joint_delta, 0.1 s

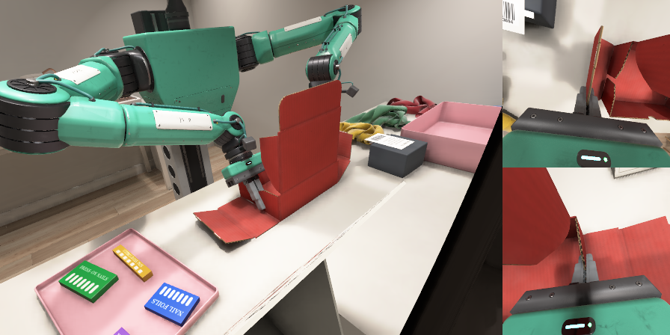R joints 89 35 -112 124 41 -76 103, 540 -120 803, 56 -2 -83, -4 -100 0, 3. L joints 106 46 -115 121 88 -66 72, 505 177 869, 12 -9 -99, -4 -100 9, 3. Torso joints 551. Base. Camera 940 -463 1184, -69 55 -46, 66 75 -9

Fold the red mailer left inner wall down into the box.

R488496488496468493515497 L528400501486505419579498 T499
